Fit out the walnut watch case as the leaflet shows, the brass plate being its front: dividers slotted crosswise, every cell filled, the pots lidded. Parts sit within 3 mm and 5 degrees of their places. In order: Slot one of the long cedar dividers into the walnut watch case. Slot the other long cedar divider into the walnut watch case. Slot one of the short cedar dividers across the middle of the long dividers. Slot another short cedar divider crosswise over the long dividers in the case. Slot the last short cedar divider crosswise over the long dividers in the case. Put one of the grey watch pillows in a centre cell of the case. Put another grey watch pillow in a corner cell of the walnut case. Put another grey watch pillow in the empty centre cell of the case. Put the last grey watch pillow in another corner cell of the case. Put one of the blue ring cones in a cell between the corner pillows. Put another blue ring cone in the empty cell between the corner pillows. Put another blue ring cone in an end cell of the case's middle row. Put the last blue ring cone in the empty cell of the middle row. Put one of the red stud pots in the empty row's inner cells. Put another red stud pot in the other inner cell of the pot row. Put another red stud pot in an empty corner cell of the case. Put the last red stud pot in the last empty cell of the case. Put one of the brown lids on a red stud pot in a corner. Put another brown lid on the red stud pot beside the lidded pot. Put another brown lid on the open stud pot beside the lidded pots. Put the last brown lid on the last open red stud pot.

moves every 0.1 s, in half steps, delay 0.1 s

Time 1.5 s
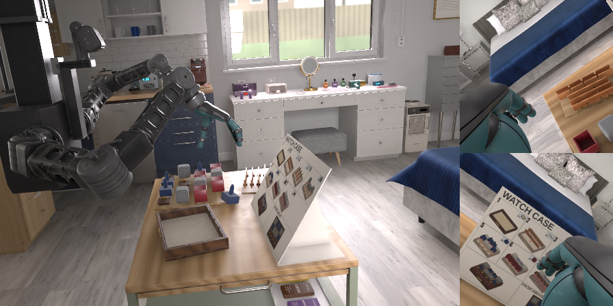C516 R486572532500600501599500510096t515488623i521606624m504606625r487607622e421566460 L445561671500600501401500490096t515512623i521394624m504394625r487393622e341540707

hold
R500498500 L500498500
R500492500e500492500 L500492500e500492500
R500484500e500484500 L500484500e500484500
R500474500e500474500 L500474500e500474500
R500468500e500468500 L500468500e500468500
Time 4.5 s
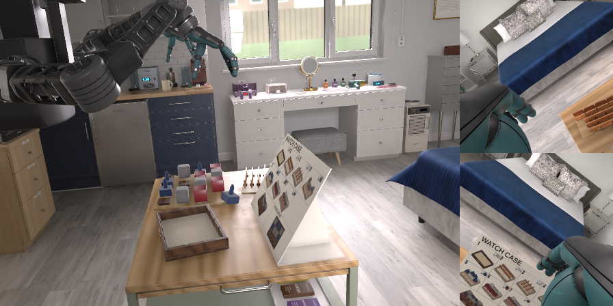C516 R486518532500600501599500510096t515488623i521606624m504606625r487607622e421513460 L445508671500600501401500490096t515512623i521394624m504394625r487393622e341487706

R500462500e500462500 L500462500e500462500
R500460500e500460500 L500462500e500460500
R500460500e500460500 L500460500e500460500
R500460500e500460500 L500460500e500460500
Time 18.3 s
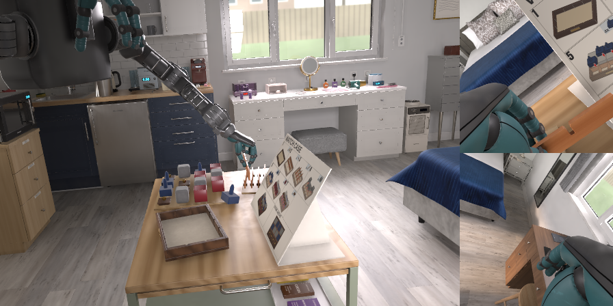C516 R452495404500600501591500459096t515488623i521606624m504606625r487607622e350487426 L505612604503600503400504494001t515462624i524446625m506446625r490457556e433533673

L438498395503494501500e494560439
L445496391502494499500e495560428
L448498392502492499500e496558421
L448498392503492501500
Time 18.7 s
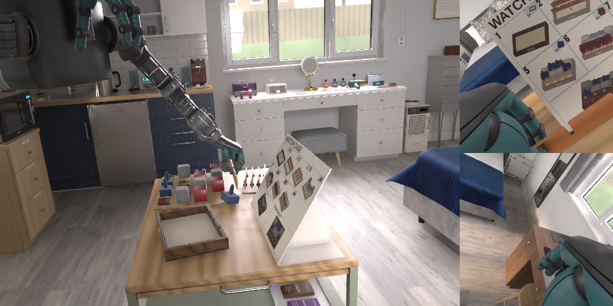C516 R452495404500600501591500459096t515488623i521606624m504606625r487607622e350487426 L494612585503600504401504490001t515462624i524446625m506446625r490457556e432542664

L450498391501494502500
L450496391501494502500
L450496391502494499500e494536401
L450498391502492499500e494530396
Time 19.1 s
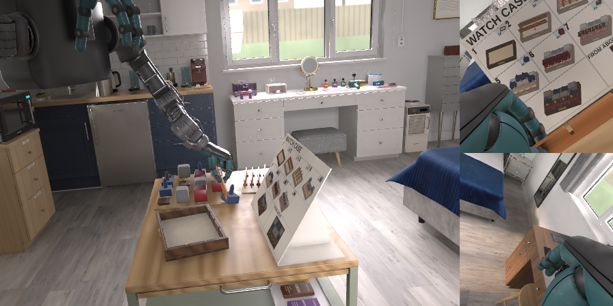C516 R452495404500600501591500459096t515488623i521606624m504606625r487607622e350487426 L484612564502600506401503485001t515462624i524446625m506446625r490457556e430552645

L450498391502494499500e490524394
L448498392503494501500e486518391
L448500392503492501500e484510390
L456512403500492500500e481504399
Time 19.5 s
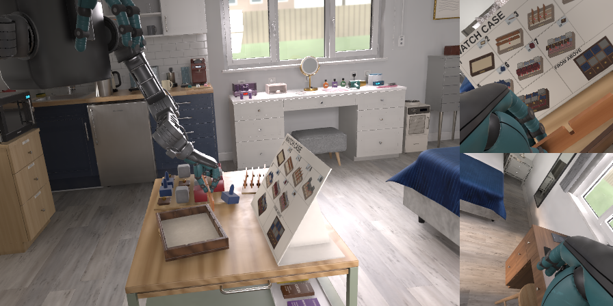C516 R452495404500600501591500459096t515488623i521606624m504606625r487607622e350487426 L473612542502600508402503480001t515462624i524446625m506446625r490457556e428558624

L465532423500494500500e479500416
L478548451500494500500e482498437
L488552474m500505498
L497540490500496500500
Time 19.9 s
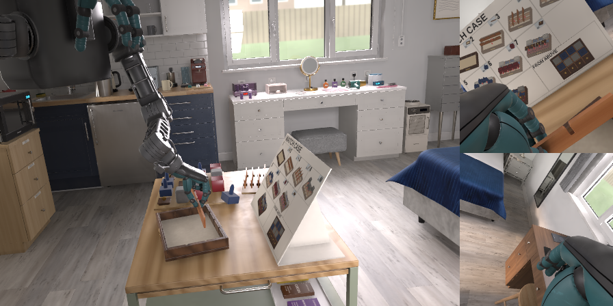C516 R452495404500600501591500459096t515488623i521606624m504606625r487607622e350487426 L466620528501600508403503475001t515462624i524446625m506446625r490457556e424558606

L499520498
L499504498500500500500
L500500500
hold
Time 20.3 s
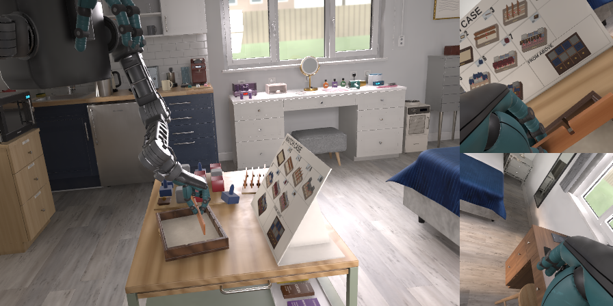C516 R452495404500600501591500459096t515488623i521606624m504606625r487607622e350487426 L466623527501600508403503474001t515462624i524446625m506446626r490457556e423558603

hold
hold
L493512504499496494500
L486524508501494488500
L486522508500494491500
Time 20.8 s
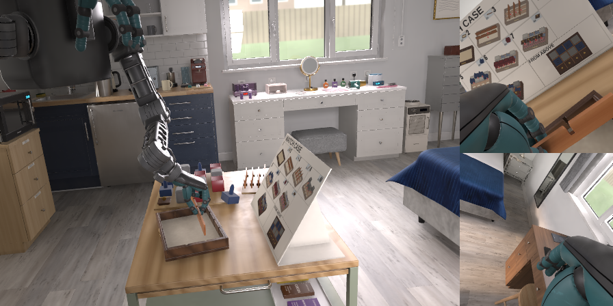C516 R452495404500600501591500459096t515488623i521606624m504606625r487607622e350487426 L466625528504600508404506473001t515462624i524446625m506446626r490457556e423558603

hold
hold
hold
hold
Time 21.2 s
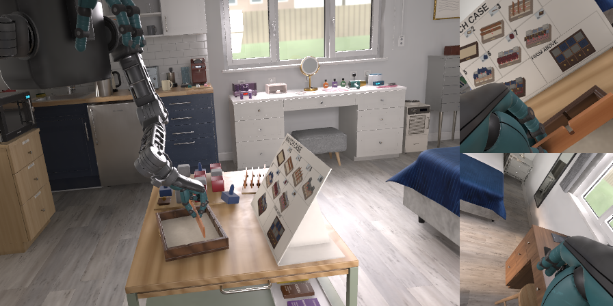C516 R452495404500600501591500459096t515488623i521606624m504606625r487607622e350487426 L464627528506599508405508471001t515462624i524446625m506446626r490457556e421558603

L502502499502500499500
L504504500
L502506499
L500510500
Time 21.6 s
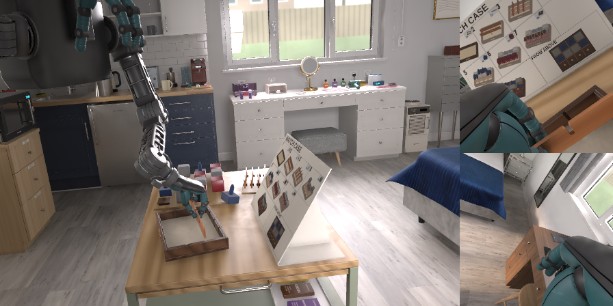C516 R452495404500600501591500459096t515488623i521606624m504606625r487607622e350487426 L465628528507599509405509471001t515462624i524446625m506446626r490457556e421558603

L497512499
L496510497500502500500
hold
L498502501500502500500
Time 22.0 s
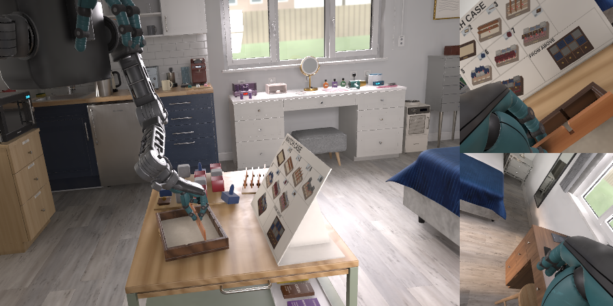C516 R452495404500600501591500459096t515488623i521606624m504606625r487607622e350487426 L464630528507599509404509472001t515462624i524446625m506446625r490457556e420558602

hold
hold
hold
L503500496501502502500
L504502495502502504500
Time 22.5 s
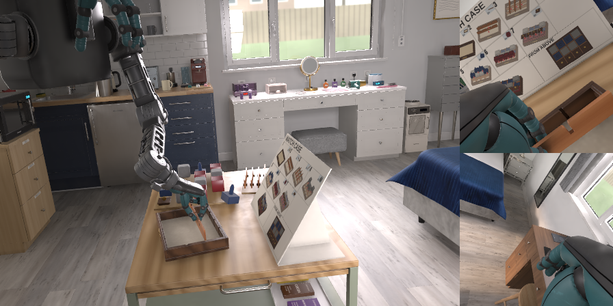C516 R452495404500600501591500459096t515488623i521606624m504606625r487607622e350487426 L464630528507599509404509472001t515462624i524446625m506446625r490457556e420558602

L504504495
L502506499498500501500
L501506502496502500500
L503506501496504497500
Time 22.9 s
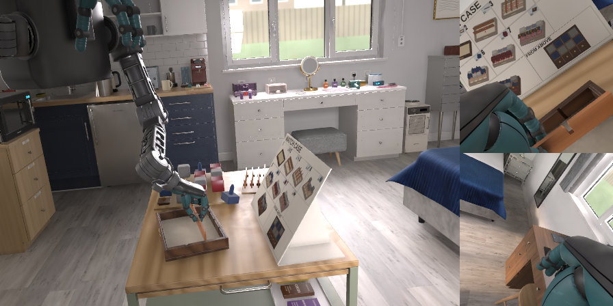C516 R452495404500600501591500459096t515488623i521606624m504606625r487607622e350487426 L465630528505599509404508473001t515462624i524446625m506446625r490457556e421558602

hold
Lt502487495
hold
hold
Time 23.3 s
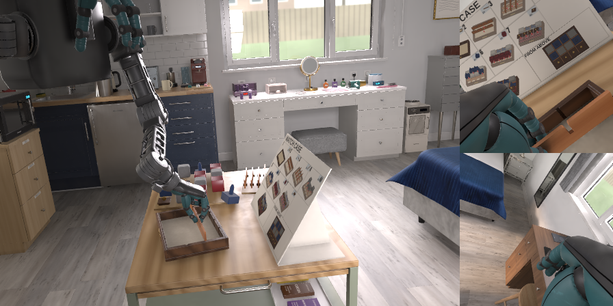C516 R452495404500600501591500459096t515488623i521606624m504606625r487607622e350487426 L465631528506599508404508475000t515462624i524446625m506446625r490457556e421558603

L500504500
L498510501498500496500
L498516501
L498520501
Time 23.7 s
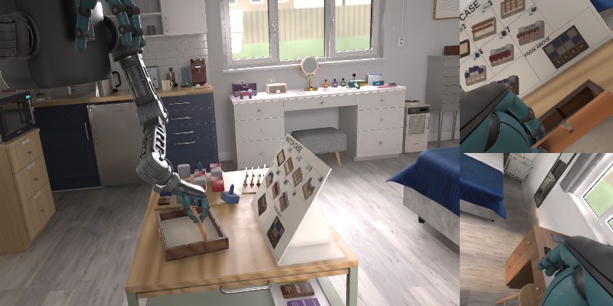C516 R452495404500600501591500459096t515488623i521606624m504606625r487607622e350487426 L465632528507599507404509474000t516461624i524446625m506446625r490457556e420558603

L502520499
L502518499
L500512500
hold
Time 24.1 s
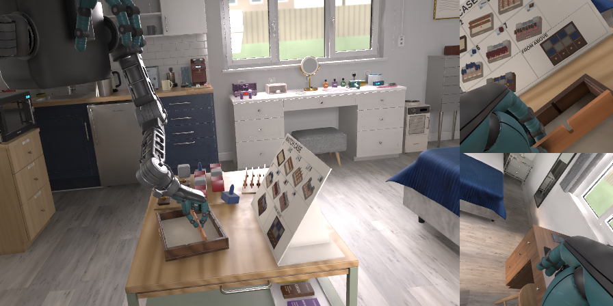C516 R452495404500600501591500459096t515488623i521606624m504606625r487607622e350487426 L465636528508599507404509474000t516461624i524446625m506446625r490457556e420558602

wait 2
Lt501494498i499503499m500502499
Lt499500500i500501500m500501500
Lt500502500i500498500m500498500
Lt500504500i500496500m500496500
Lt500505500i500493500m500493500r500501502
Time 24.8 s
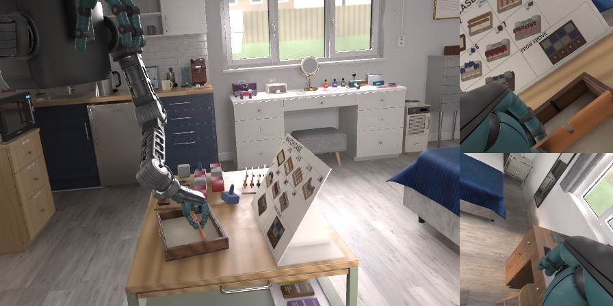C516 R452495404500600501591500459096t515488623i521606624m504606625r487607622e350487426 L465637528508599507404509474004t515464624i524445626m506445626r490457556e420558601

Lm500494500r500501505
Lt500502500i500497500r500501506
Lm500499500r500501505
Lr500501505
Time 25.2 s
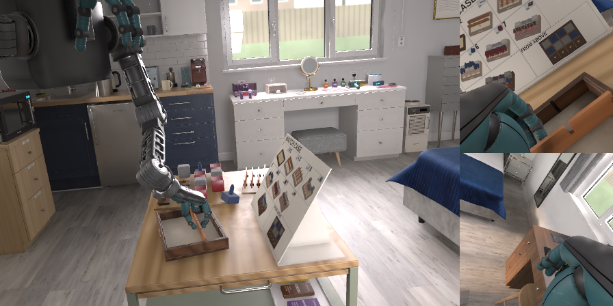C516 R452495404500600501591500459096t515488623i521606624m504606625r487607622e350487426 L465637528508599507404509474014t515468624i524439626m506439626r490458561e420558601

Lr500501504
L500498500r500501503
L500496500
L500482500r500500501
